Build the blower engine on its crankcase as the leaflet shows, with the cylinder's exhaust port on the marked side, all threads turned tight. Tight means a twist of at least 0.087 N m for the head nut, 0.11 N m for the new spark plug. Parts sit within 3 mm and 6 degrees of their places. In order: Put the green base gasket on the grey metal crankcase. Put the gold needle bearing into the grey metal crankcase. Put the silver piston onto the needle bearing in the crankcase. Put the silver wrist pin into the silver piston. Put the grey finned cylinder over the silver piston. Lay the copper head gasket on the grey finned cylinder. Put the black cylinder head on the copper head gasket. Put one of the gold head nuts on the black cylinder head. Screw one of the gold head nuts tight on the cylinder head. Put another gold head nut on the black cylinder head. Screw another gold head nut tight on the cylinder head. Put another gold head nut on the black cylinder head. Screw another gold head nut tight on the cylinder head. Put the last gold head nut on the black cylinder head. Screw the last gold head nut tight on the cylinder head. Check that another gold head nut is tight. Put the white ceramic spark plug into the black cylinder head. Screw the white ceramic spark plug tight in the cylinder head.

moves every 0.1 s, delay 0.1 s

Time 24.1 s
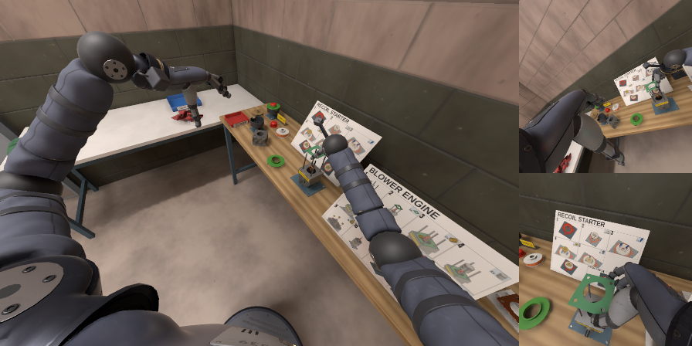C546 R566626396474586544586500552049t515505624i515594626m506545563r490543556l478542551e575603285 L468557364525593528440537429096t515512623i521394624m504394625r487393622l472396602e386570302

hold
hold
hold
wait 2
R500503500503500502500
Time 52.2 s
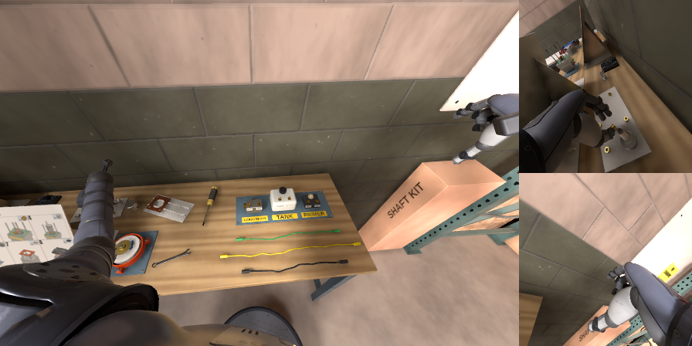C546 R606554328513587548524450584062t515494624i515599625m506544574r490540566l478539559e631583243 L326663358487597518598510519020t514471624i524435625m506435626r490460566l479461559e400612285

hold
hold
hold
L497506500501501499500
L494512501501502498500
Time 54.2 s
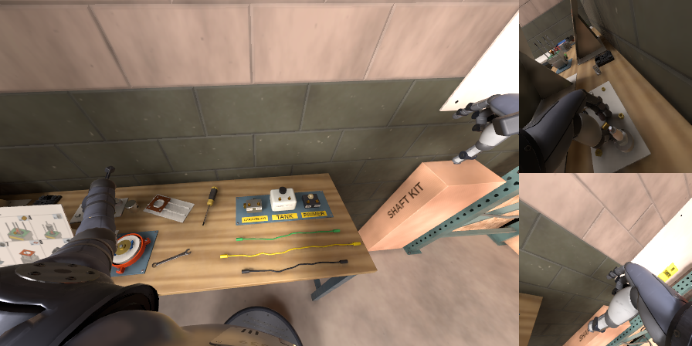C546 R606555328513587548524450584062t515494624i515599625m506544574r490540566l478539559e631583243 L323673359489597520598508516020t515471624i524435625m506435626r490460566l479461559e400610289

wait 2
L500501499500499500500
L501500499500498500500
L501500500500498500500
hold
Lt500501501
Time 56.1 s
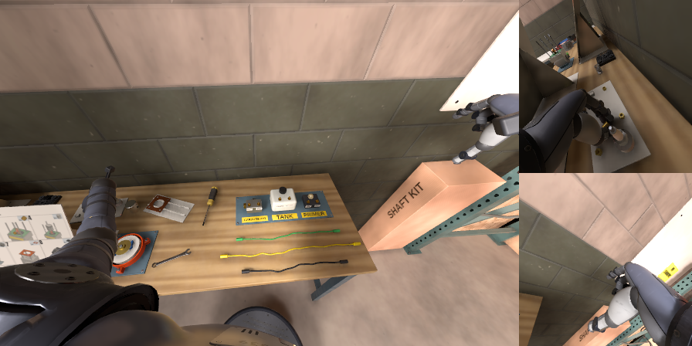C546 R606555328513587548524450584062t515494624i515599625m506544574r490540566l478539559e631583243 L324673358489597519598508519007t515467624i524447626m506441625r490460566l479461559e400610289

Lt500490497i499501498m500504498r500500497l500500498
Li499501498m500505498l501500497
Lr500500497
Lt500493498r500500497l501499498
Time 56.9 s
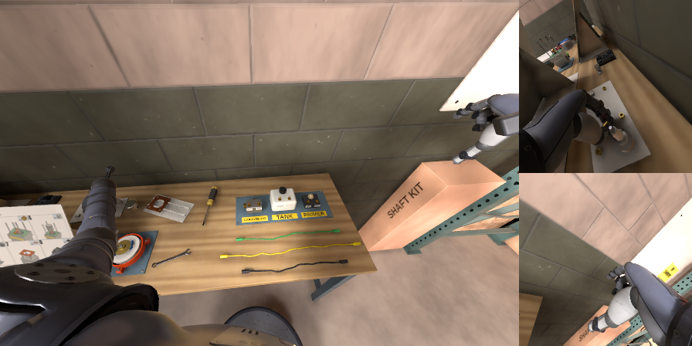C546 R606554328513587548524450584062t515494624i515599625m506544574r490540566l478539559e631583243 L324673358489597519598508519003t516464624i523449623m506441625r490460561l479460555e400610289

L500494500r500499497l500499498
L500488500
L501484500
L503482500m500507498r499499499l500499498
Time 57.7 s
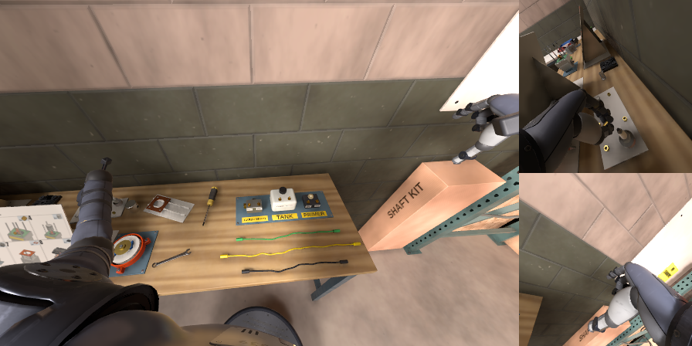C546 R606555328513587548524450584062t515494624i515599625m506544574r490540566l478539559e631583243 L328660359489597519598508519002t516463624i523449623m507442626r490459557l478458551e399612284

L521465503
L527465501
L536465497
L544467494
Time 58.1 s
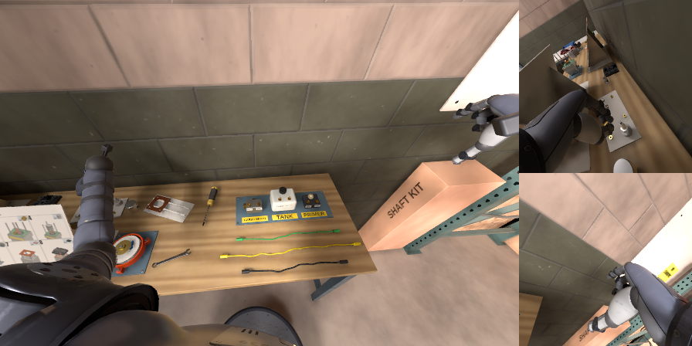C546 R606555328513587548524450584062t515494624i515599625m506544574r490540566l478539559e631583243 L338645360488597520598508519002t516463623i523449623m506442626r490457556l478458551e400614282

L548467493
L549465496501502501500e508507498
L545463504502506503500
L541460512504510504500t498495499m500506497
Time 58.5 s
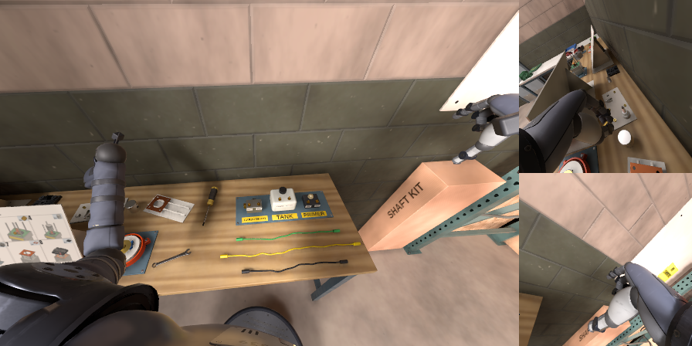C546 R606555328513587548524450584062t515494624i515599625m506544574r490540566l478539559e631583243 L359629358487597521598509517002t516463624i523449623m506442626r490457556l478458551e405619280

L539458516504512504500
L539458517504512504500
L539458518503512504500e501489519
L538458517503512504500e500487522
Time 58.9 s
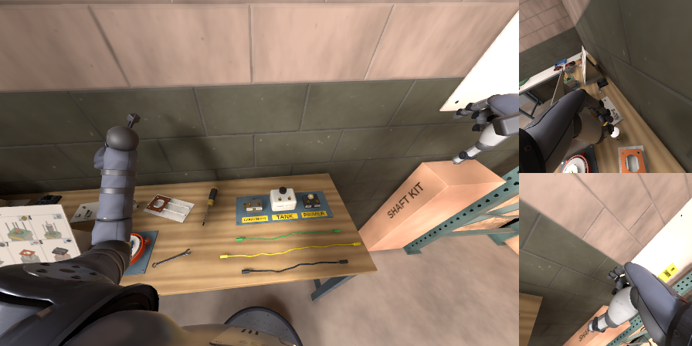C546 R606555328513587548524450584062t515494624i515599625m506544574r490540566l478539559e631583243 L377611365485594529599516500003t516464624i523449623m506442625r490457556l478458551e407618285

L535461516503511504500e502487522
L531466514502510504500
L523473510501508503500
L516482507501505501500
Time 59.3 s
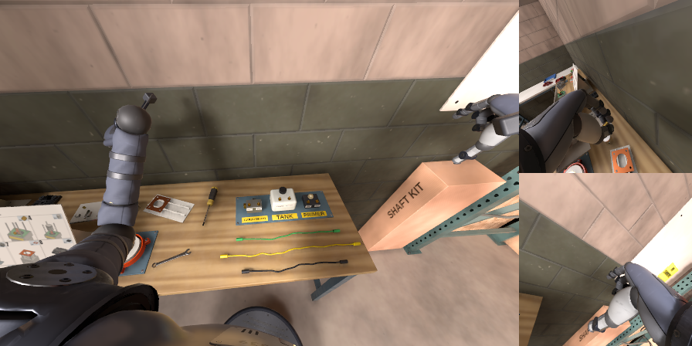C546 R606555328513587548524450584062t515494624i515599625m506544574r490540566l478539559e631583243 L391594372484592535596522485003t516464624i523449623m506442625r490457556l478458551e407612294

L508491504501503500500
L502498501501501500500
hold
hold
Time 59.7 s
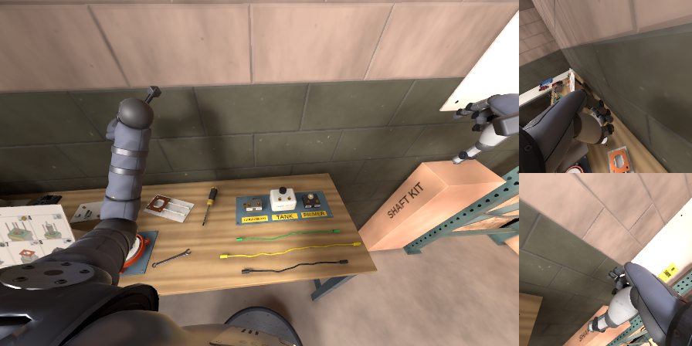C546 R606555328513587548524450584062t515494624i515599625m506544574r490540566l478539559e631583243 L394591374484592536596523482003t516464624i523449623m506442625r490457556l478458551e408610298

hold
B500500503
B500500508
B500500514
B500500520
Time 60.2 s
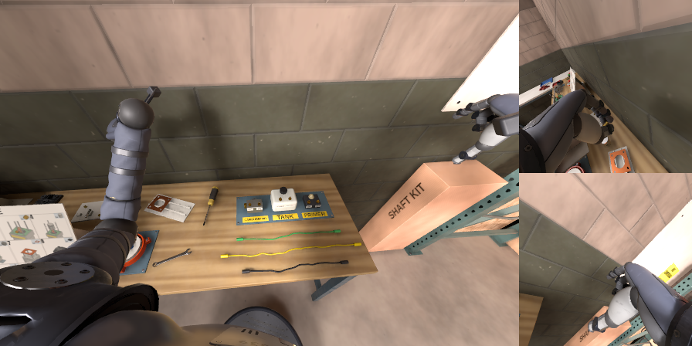C546 R606555328513587548524450584062t515494624i515599625m506544574r490540566l478539559e631583243 L394591374484592537596523482003t516464624i523449623m506442625r490457556l478458551e408610297

B500500525
B500500530
R499500501 L499500499 B500500535
B500500540
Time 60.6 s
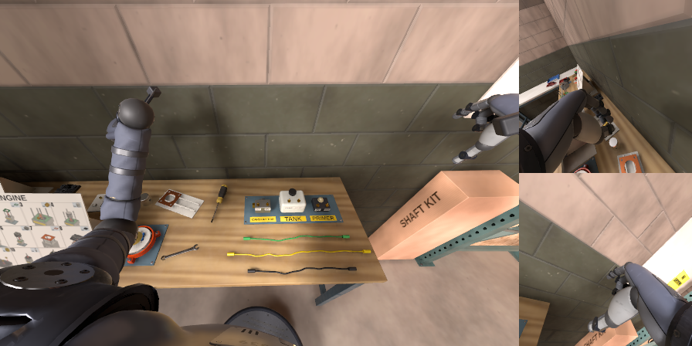C546 R606555328513587548524450584062t515494624i515599625m506544574r490540566l478539559e631583243 L394591374484592536596523482003t516464624i523449623m506442625r490457556l478458551e408610297

B500500545
L499500500 B500500550
B500500554
B500500558
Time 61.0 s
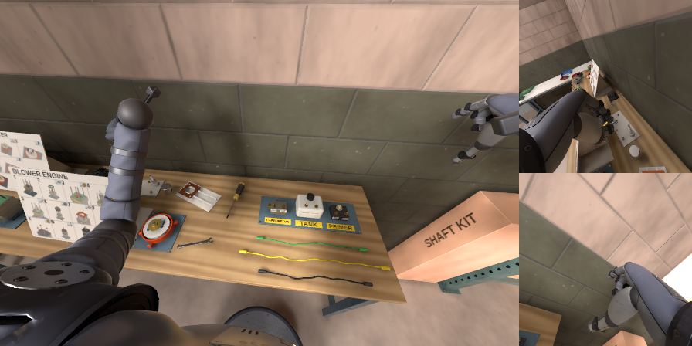C546 R606555328513587548524450584062t515494624i515599625m506544574r490540566l478539559e631583243 L394591374484592536596523482003t516464624i523449623m506442625r490457556l478458551e408610297

L499500499 B500500562
B500500566
R499499500 B500500569
B500500572
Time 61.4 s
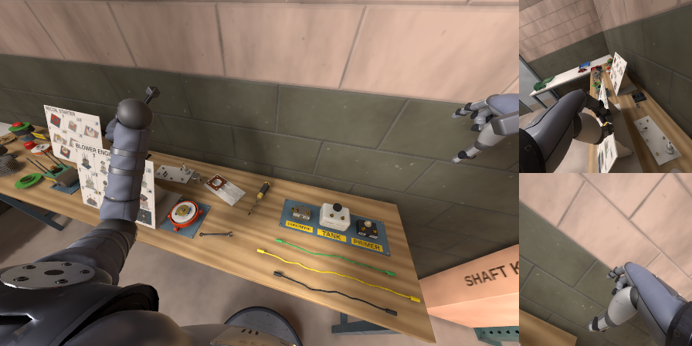C546 R606555328513587548524450584062t515494624i515599625m506544574r490540566l478539559e631583243 L394591373484592536596523482003t516464624i523449623m506442625r490457556l478458551e408610297

R499500500 B500500575
B500500578
B500500580
B500500581
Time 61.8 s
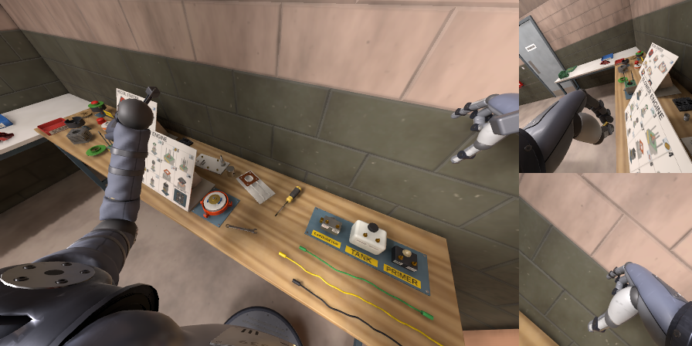C546 R606555329513587548524450584062t515494624i515599625m506544574r490540566l478539559e631583243 L394591373484592536596523482003t516464624i523449623m506442625r490457556l478458551e408610297

B500500583
B500500584
B500500585
B500500585
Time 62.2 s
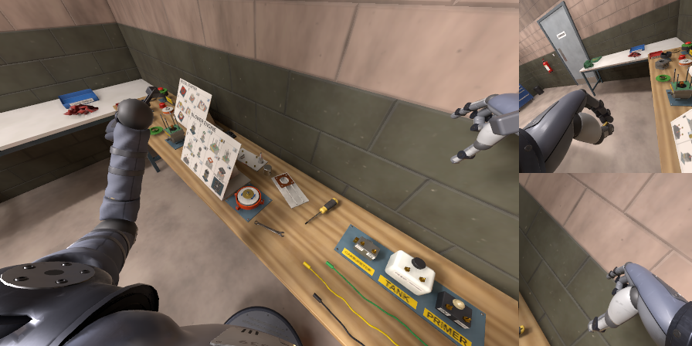C546 R606555329513587548524450584062t515494624i515599625m506544574r490540566l478539559e631583243 L394591373484592536596523482003t516464624i523449623m506442625r490457556l478458551e408610297

B500500585
B500500584
B500500583
B500500582
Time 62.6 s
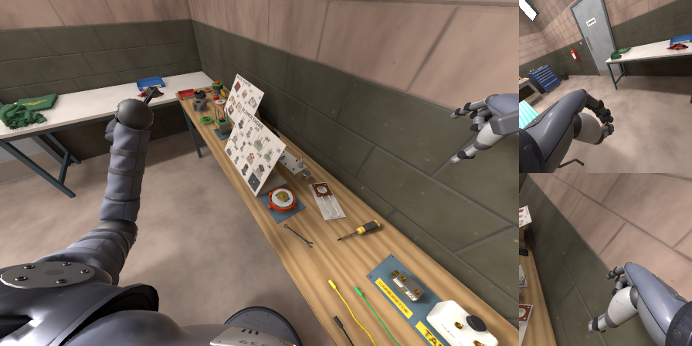C546 R606555329513587548524450584062t515494624i515599625m506544574r490540566l478539559e631583243 L394591373485592536596523482003t516464624i523449623m506442625r490457556l478458551e408610297

B500500581
B500500579
B500500577
B500500574
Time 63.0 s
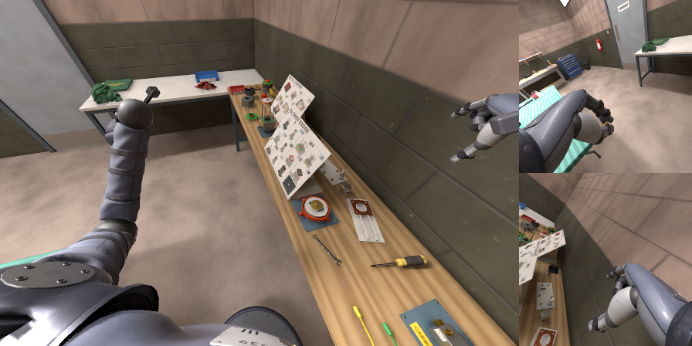C546 R606555329513587548524450584062t515494624i515599625m506544574r490540566l478539559e631583243 L394591373485592536596523482003t516464624i523449623m506442625r490457556l478458551e408610297

B500500571
B500500567
B500500563
B500500560
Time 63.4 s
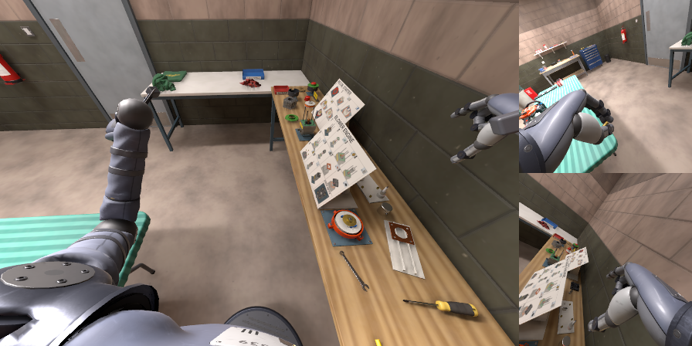C546 R606555329513587548524450584062t515494624i515599625m506544574r490540566l478539559e631583243 L394591373485592536596523482003t516464624i523449623m506442625r490457556l478458551e408610297

B500500556
B500500552
R501500499 B500500547
L501499500 B500500542
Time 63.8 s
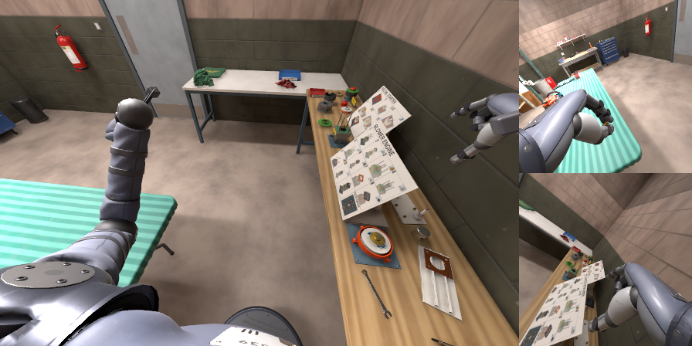C546 R606555329513587548524450584062t515494624i515599625m506544574r490540566l478539559e631583243 L394591373485592537596523482003t516464624i523449623m506442625r490457556l478458551e408610297

B500501537
L501500500 B500501532
B500501527
B500501521
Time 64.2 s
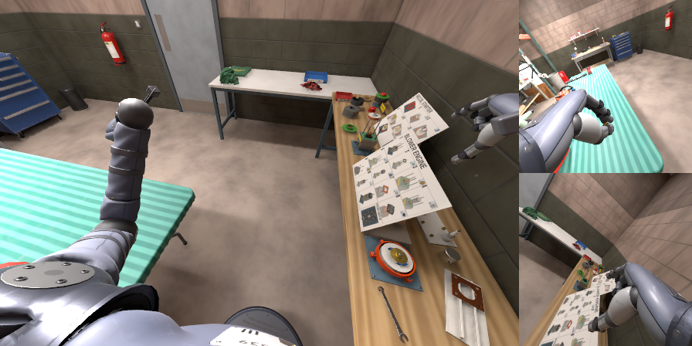C546 R606555328513587548524450584062t515494624i515599625m506544574r490540566l478539559e631583243 L394591374485592537596523482003t516464624i523449623m506442625r490457556l478458551e408610297

R501500499 L501499500 B500501516
L502499500 B500501511
R501500499
B502501501
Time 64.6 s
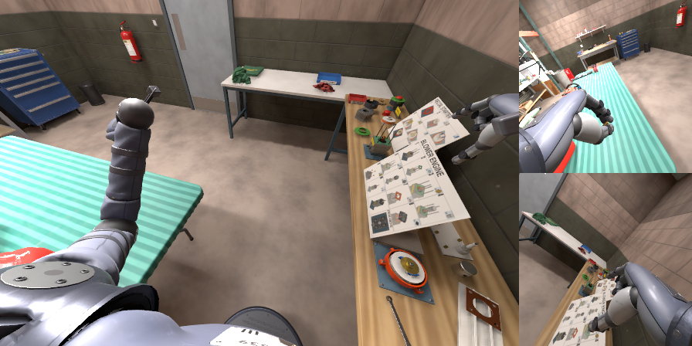C546 R606555328513587548524450584062t515494624i515599625m506544574r490540566l478539559e631583243 L394591374485592536596523482003t516464624i523449623m506442625r490457556l478458551e409610297

L500500500 B509501499
B518501499
B526500497
B533500494
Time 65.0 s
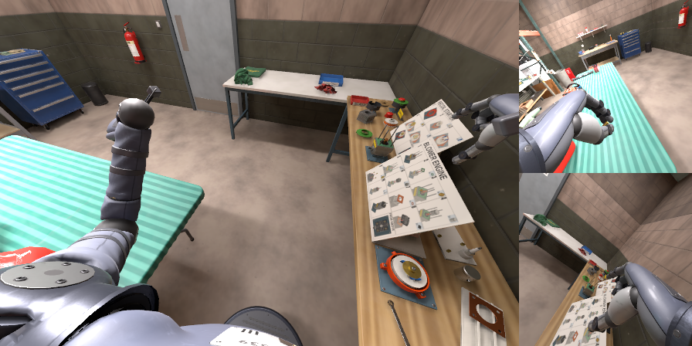C546 R606554328513587548524450583062t515494624i515599625m506544574r490540566l478539559e631583244 L394591374485592537596523482003t516464624i523449623m506442625r490457556l478458551e409610299

Lm499507496 B541500494
B548500496
B553500496
B558500495
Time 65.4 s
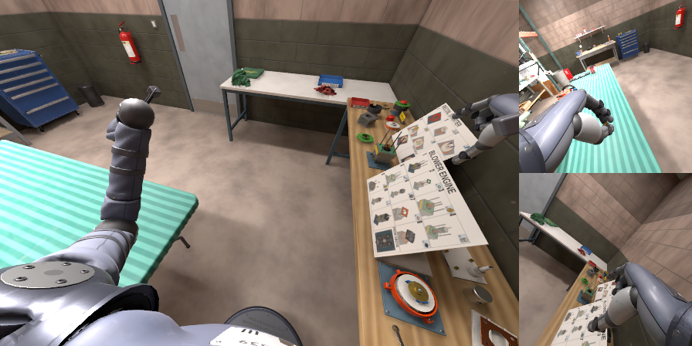C546 R606554328513587548524450583062t515494624i515599625m506544574r490540566l478539559e631583243 L394591374484592537596523482003t516464624i523449623m506443625r490457556l478458551e409610298

B562499495
Lt498493498m500505498 B566499496
B568499497
B570499498
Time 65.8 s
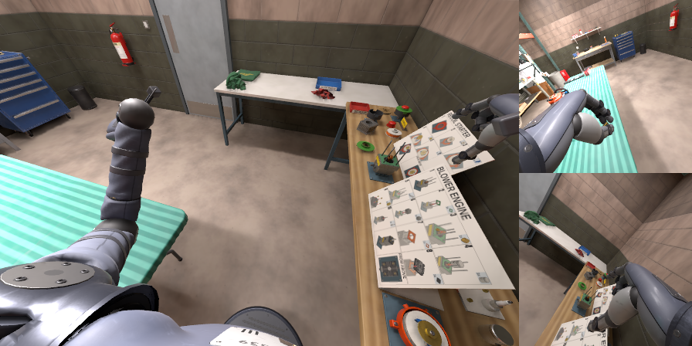C546 R606555328513587548524450583062t515494624i515599625m506544574r490540566l478539559e631583243 L394591374485592537596523482003t515464624i523449623m506443624r490457556l478458551e409610298

B570499498
B569500499
B567500500
B564500499
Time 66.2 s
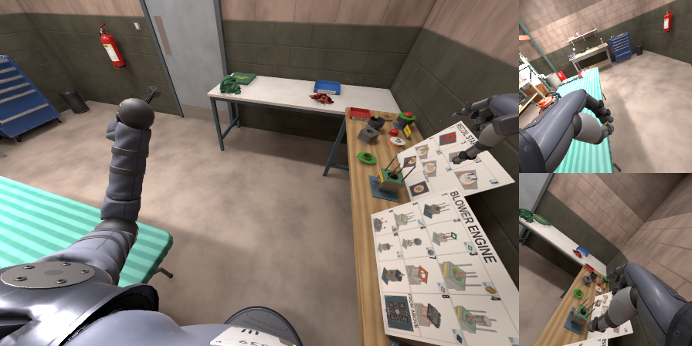C546 R606555328513587548524450584062t515494624i515599625m506544574r490540566l478539559e631583242 L394591374484592536596523482003t515464624i523449623m506443625r490457556l478458551e408610297

B560500498
R500499498 B556500499
B551500499
B545500499
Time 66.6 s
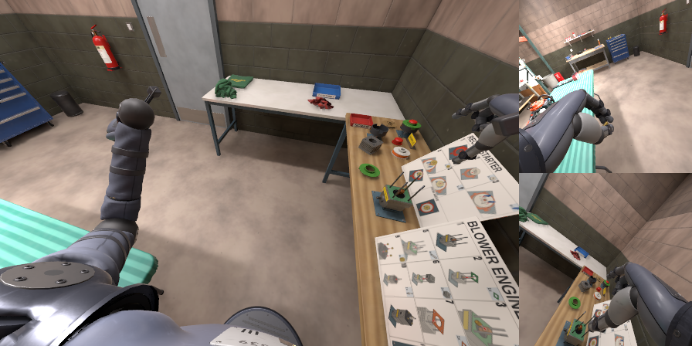C546 R606555328513587548524451584062t515494624i515599625m506544574r490540566l478539559e631583242 L394591374484592536596523482003t515464624i523449623m506443625r490457556l478458551e408610297

B538500499
B530500499
B522500499
B514500500
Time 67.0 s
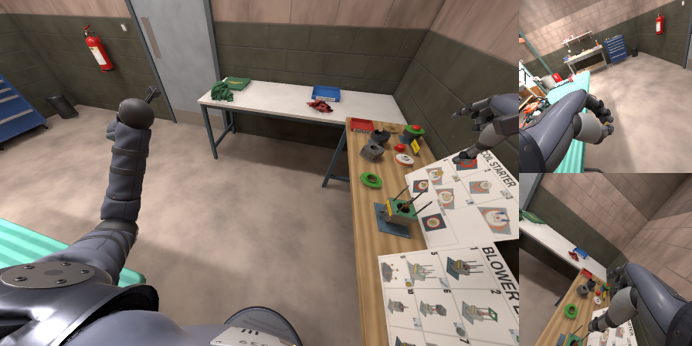C546 R606555328513587548524451584062t515495624i515599625m506544574r490540566l478539559e631583242 L394591373484592536596523482003t515464624i523449623m506443625r490457556l478458551e408610296

hold
B501500497
B500500490
L500499499 B500500480
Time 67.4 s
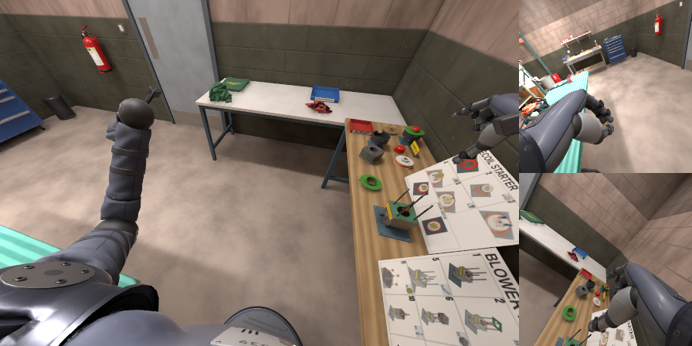C546 R606555328513587548524451584062t515494624i515599625m506544574r490540566l478539559e631583242 L394591374484592536596523482003t515464624i523449623m506443625r490457556l478458551e408610297

L502500502 B500500470
R502501500 B500500461
B500500453
R501500498 L501499499 B500500446
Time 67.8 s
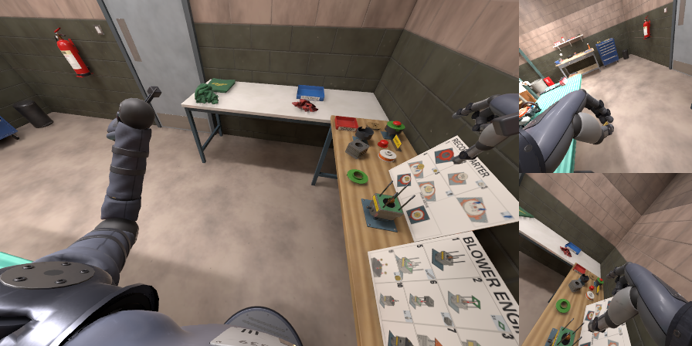C546 R606555328513587548524450584062t515495624i515599625m506544574r490540566l478539559e631583242 L394591374485592536596523482003t515464624i523449623m506443625r490457556l478458551e409610297

R501499498 L501499499 B500500439
B500500434
B500500429
L501500500 B500500425
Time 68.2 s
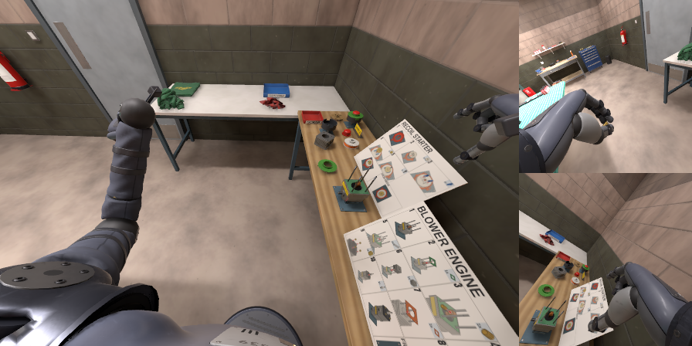C546 R606554328513587548524450584062t515494624i515599625m506544574r490540566l478539559e631583242 L395591374485592537596523482003t515464624i523449623m506443625r490457556l478458551e409610298

B500500422
B500500421
R500500498 B500500420
B500500420
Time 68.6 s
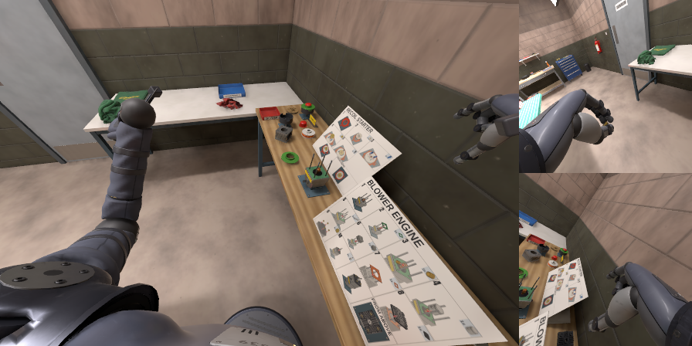C546 R606555328513587548524450584062t515494624i515599625m506544574r490540566l478539559e631583242 L395591374484592536596523482003t515464624i523449623m506443625r490457556l478458551e409610298

B500500422
B501500425
B501500428
B500500432
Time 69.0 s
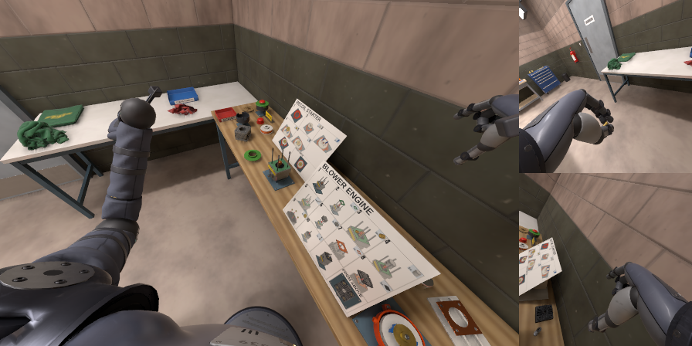C546 R606555328513587548524450584062t515494624i515599625m506544574r490540566l478539559e631583242 L395591374484592536596523482003t515464624i523449623m506443625r490457556l478458551e409610298

B500500438
R499499500 B500500445
B500500453
L498500500 B500500460
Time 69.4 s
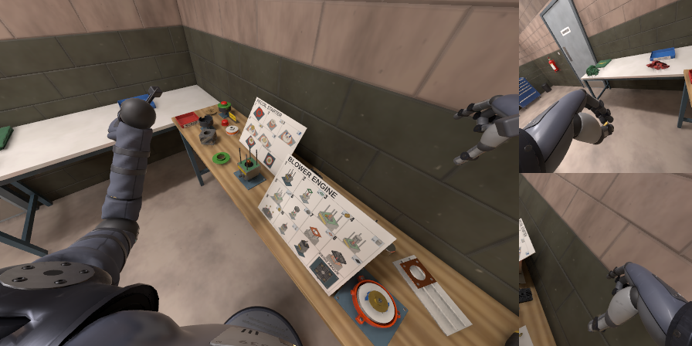C546 R606555328513587548524450583062t515494624i515599625m506544574r490540566l478539559e631583242 L395591374484592536596523482003t515464624i523449623m506443625r490457556l478458551e409610298

B500500468
B500500477
R499500500 L499500499 B500500487
R498500501 L498500498
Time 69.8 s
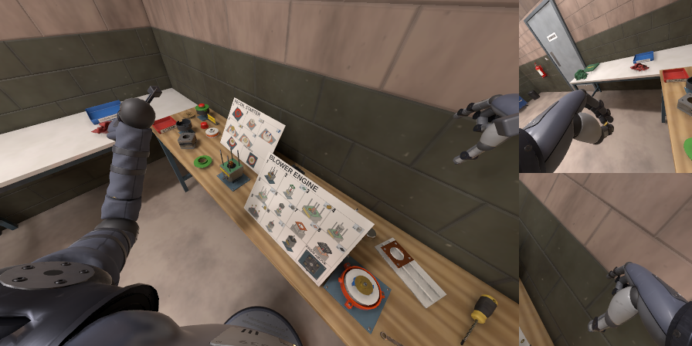C546 R606555328513587548524450583062t515494624i515599625m506544574r490540566l478539559e631583242 L394591374484592536596523482003t515464624i523449623m506443625r490457556l478458551e409610298

hold
hold
hold
Lt497493498m500505498
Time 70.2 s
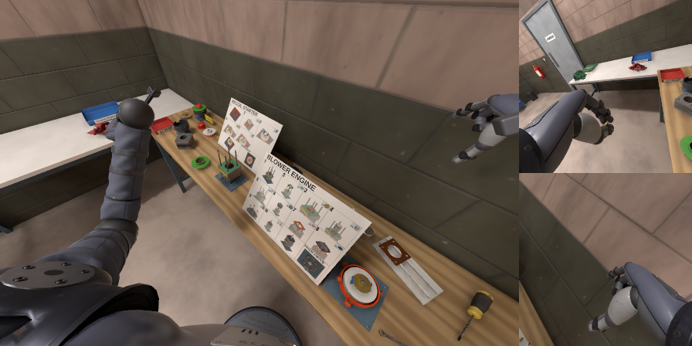C546 R606555328513587548524450584062t515494624i515599625m506544574r490540566l478539559e631583243 L394591374484592536596523482003t515464624i523449623m506443625r490457556l478458551e409610297

hold
hold
hold
L509503505499503500500
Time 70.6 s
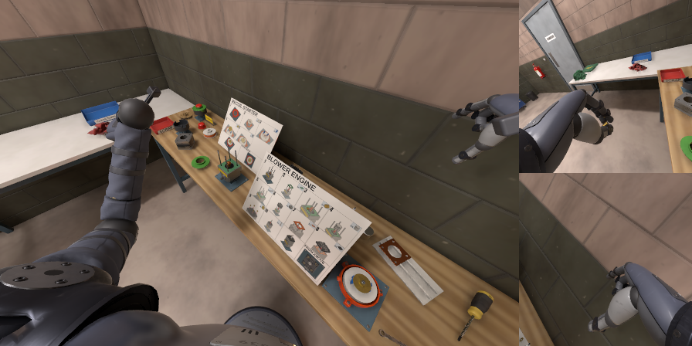C546 R606555328513587548524450584062t515494624i515599625m506544574r490540566l478539559e631583243 L394591374484592536596523482003t514464624i523449623m506442625r490457556l478458551e408610297

L519507510499506501500
L530511516498510502500t503496499i500501501m500501500
L539514520498513502500
L536512518499511502500t502499502i501501502m501501502r500503510l501503509
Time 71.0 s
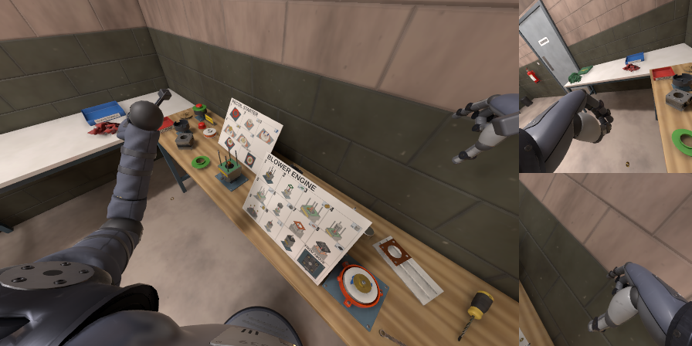C546 R606555328513587548524450584062t515494624i515599625m506544574r490540566l478539559e631583243 L402594378486592536593524473000t513458623i523449624m506447623r490457556l478458551e412611299

L518506509500506501500m501502502
L503501502t501499501m500503501
Lt501496499i499503499m500502499
Lt501494498m499503499r500499499l500499499
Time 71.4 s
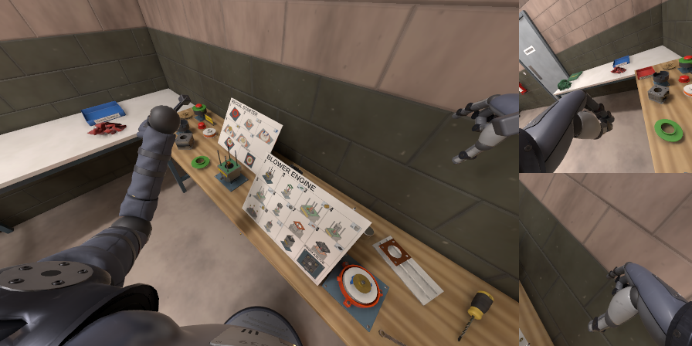C546 R606555328513587548524450584062t515494624i515599625m506544574r490540566l478539559e631583243 L411597383488592536590526464000t514459625i524449626m507447626r490460565l479462559e415612300

Lt501496499m500502499r500499498
L501500500t501496499l500499498
Lr500500498
hold
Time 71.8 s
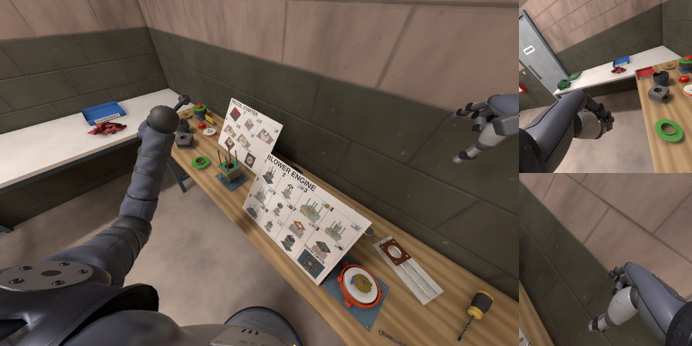C546 R606555328513587548524450584062t515494624i515599625m506544574r490540566l478539559e631583243 L411597383488592536590526464000t514458625i523450626m506448626r490459564l479461558e415612300

hold
hold
hold
hold
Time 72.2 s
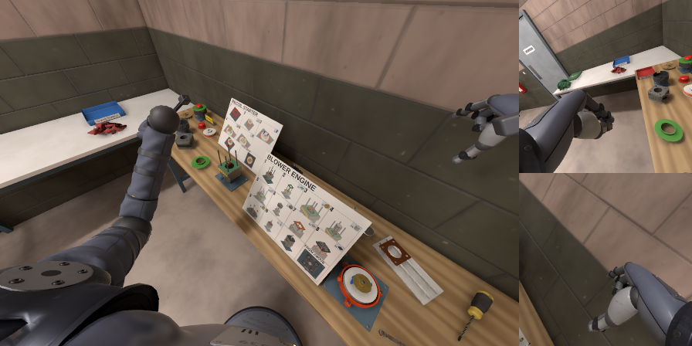C546 R606555328513587548524450584062t515494624i515599625m506544574r490540566l478539559e631583243 L411597383488592536590526464000t514458625i523450626m507448626r490459563l479460557e416613300

hold
hold
hold
hold
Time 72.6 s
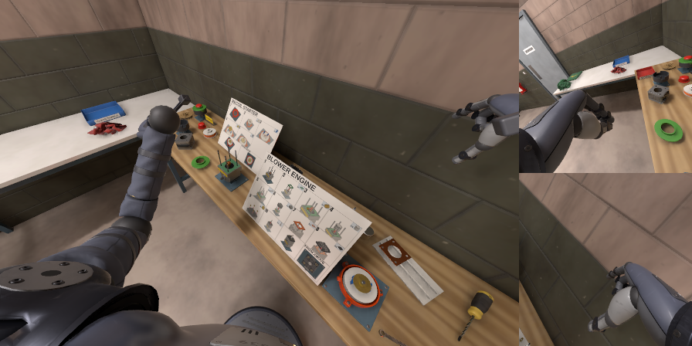C546 R606555328513587548524450584062t515494624i515599625m506544574r490540566l478539559e631583243 L411597383488592536590526464000t514458625i523450626m507448626r490459563l479460557e415613300

hold
hold
hold
hold
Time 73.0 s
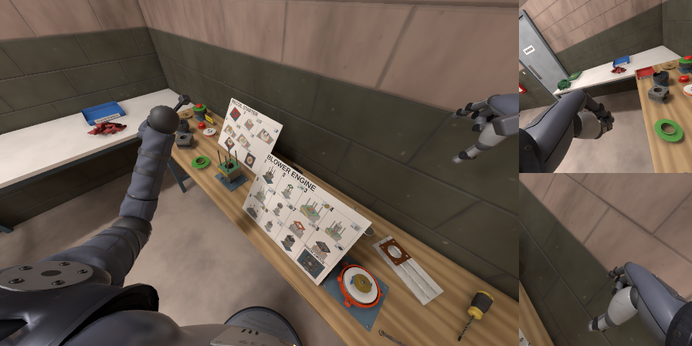C546 R606555328513587548524450584062t515494624i515599625m506544574r490540566l478539559e631583243 L411597383488592536590526464000t514458625i523450626m507448626r490459563l479460557e415613300

hold
hold
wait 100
L500510496499504501500
L500522491498508502500
